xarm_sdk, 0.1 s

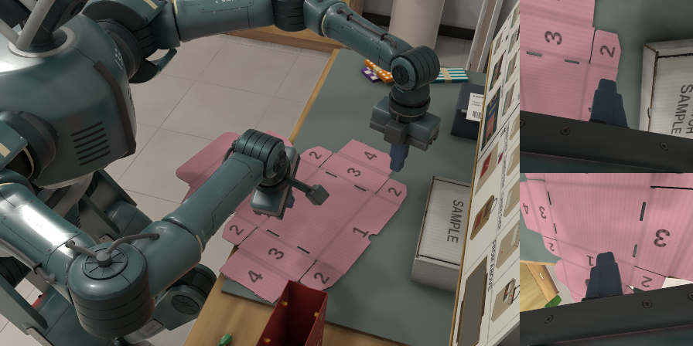R 423 55 102, 7 49 -87, 1 -87 -49, 0. L 585 213 107, 1 2 -100, 95 -31 0, 0. Base. Camera 639 -680 851, -25 70 -67, 94 34 0
right.set_servo_cartesian([422.6, 54.6, 102.0, -150.9, -3.9, -1.3])
right.set_gripper_position(0)
left.set_servo_cartesian([585.2, 213.2, 107.3, -180.0, -1.4, 72.2])
left.set_gripper_position(0)
base.move(0.0, 0.0, 0.0)

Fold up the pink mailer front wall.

left.set_servo_cartesian([599.9, 156.0, 95.7, -179.8, -0.5, 73.0])
left.set_gripper_position(3)
